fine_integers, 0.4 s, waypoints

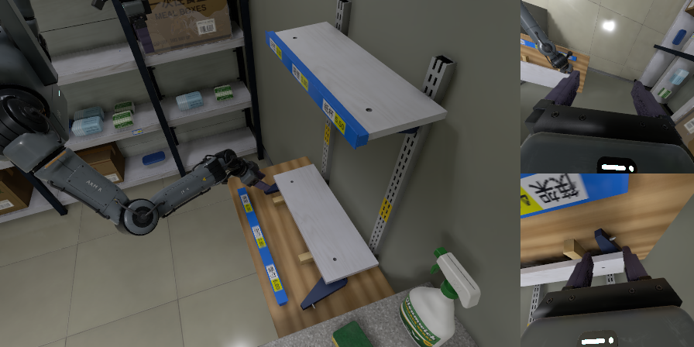R 626 -235 63, 61 -10 -79, 16 99 0, 54. L 390 33 583, 0 0 -100, 0 100 0, 94. Base. Camera 326 -984 954, 25 65 -72, 90 -44 -8
62590,-23460,6254,1945,24685,-697,5400,39035,3282,58348,-1,-31413,3,9400,0,0,0

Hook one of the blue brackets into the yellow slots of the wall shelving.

64703,-23643,1970,1931,24677,-685,5400,39055,3305,58363,-2,-31415,-1,9400,-16,-14,-2
